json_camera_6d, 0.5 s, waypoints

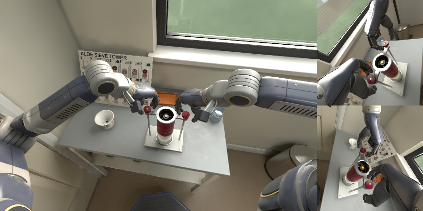R 104 35 531, 1 63 78, -70 -55 45, 45, tips 12 14 124, 24 73 125, 6 74 125, -10 41 65, -22 39 60. L -44 13 549, 0 62 79, -77 50 -40, 38, tips 13 -22 124, 24 -75 125, 6 -74 124, -10 -41 60, -22 -40 55. Base. Head -5 52. Camera 684, 0 -62 -78
{"right": {"position": [0.104, 0.035, 0.531], "rotation": [-0.713, 0.552, -0.433, -0.701, -0.552, 0.451], "gripper": 0.045, "thumb": [0.012, 0.014, 0.124], "index": [0.024, 0.073, 0.125], "middle": [0.006, 0.074, 0.125], "ring": [-0.010, 0.041, 0.065], "little": [-0.022, 0.039, 0.060]}, "left": {"position": [-0.044, 0.013, 0.549], "rotation": [0.642, 0.604, -0.472, -0.766, 0.504, -0.398], "gripper": 0.038, "thumb": [0.013, -0.022, 0.124], "index": [0.024, -0.075, 0.125], "middle": [0.006, -0.074, 0.124], "ring": [-0.010, -0.041, 0.060], "little": [-0.022, -0.040, 0.055]}, "base": [0.000, 0.000, 0.000], "head": [-0.089, 0.900]}

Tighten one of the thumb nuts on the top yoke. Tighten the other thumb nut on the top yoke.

{"right": {"position": [0.103, 0.033, 0.532], "rotation": [-0.613, 0.618, -0.492, -0.790, -0.484, 0.376], "gripper": 0.038, "thumb": [0.015, 0.020, 0.124], "index": [0.024, 0.072, 0.125], "middle": [0.006, 0.073, 0.125], "ring": [-0.010, 0.041, 0.066], "little": [-0.021, 0.039, 0.060]}, "left": {"position": [-0.044, 0.012, 0.550], "rotation": [0.737, 0.529, -0.421, -0.676, 0.581, -0.453], "gripper": 0.039, "thumb": [0.015, -0.020, 0.124], "index": [0.024, -0.074, 0.125], "middle": [0.006, -0.073, 0.125], "ring": [-0.010, -0.041, 0.066], "little": [-0.021, -0.039, 0.060]}, "base": [0.000, 0.000, 0.000], "head": [-0.089, 0.900]}
